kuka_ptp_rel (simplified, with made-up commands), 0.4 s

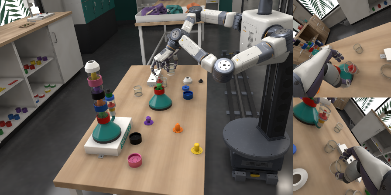R joints 99 50 -108 113 -122 56 -117, 564 -173 88, 0 0 -100, 98 21 0, 43, tips 15 17 124, 24 75 125, 6 76 125, -10 42 56, -22 42 51. L joints 73 12 -58 83 32 -97 60, 663 33 168, 3 0 -100, -99 -16 -3, 69, tips 16 -3 124, 24 -88 125, 6 -86 126, -10 -41 66, -21 -39 60. Torso joints 540. Camera 861 1354 756, -6 -87 -49, -99 13 -10

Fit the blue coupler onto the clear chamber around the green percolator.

R: PTP_REL {A1 1.06, A2 0.66, A3 0.39, A4 -1.95, A5 4.39, A6 -2.30, A7 -7.24}
R: GRIP(28.3)
L: PTP_REL {A1 -4.00, A2 6.83, A3 1.80, A4 12.94, A5 1.78, A6 -3.97, A7 0.99}
L: GRIP(71.9)
L: SET_thumb({thumb_x -0.8, thumb_y -2.2, thumb_z 1.0})
L: SET_index({index_x -0.1, index_y 0.9, index_z 0.3})
